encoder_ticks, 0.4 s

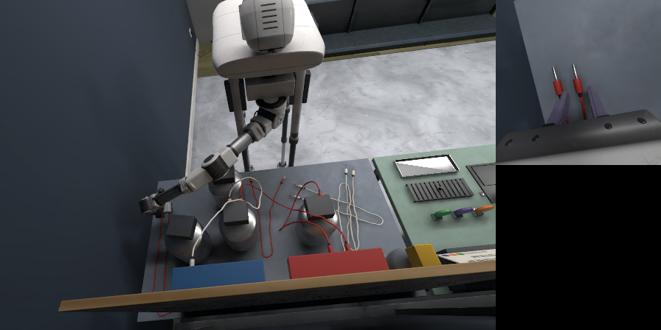R joints 42 93 128 48 -137 -68 105, 508 -591 776, -28 -1 -96, -1 100 -1, 34. Torso joints 641. Base. Camera 1007 -96 1910, -54 -3 -84, 8 99 -9
2522,3110,3499,2589,484,1269,3239,34,641,0,0,2048

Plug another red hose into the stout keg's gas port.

2524,3094,3491,2584,497,1267,3243,34,641,0,0,2048
